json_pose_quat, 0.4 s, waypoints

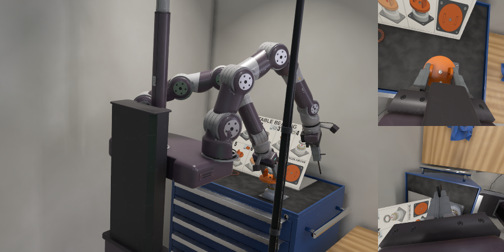R 498 -348 216, 35 -12 -93, -90 -32 -30, 4. L 470 -164 103, 57 0 -82, 0 -100 -1, 52. Base. Camera -1048 -1006 701, 73 64 -24, 67 -74 6
{"right": {"position": [0.498, -0.348, 0.216], "rotation": [0.054, -0.793, 0.579, -0.182], "gripper": 0.004}, "left": {"position": [0.470, -0.164, 0.103], "rotation": [0.002, -0.954, 0.001, -0.301], "gripper": 0.052}, "base": [0.000, 0.000, 0.000]}

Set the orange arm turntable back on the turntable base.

{"right": {"position": [0.499, -0.348, 0.216], "gripper": 0.000}, "left": {"position": [0.468, -0.191, 0.098], "rotation": [-0.001, -0.953, 0.002, -0.302], "gripper": 0.042}}
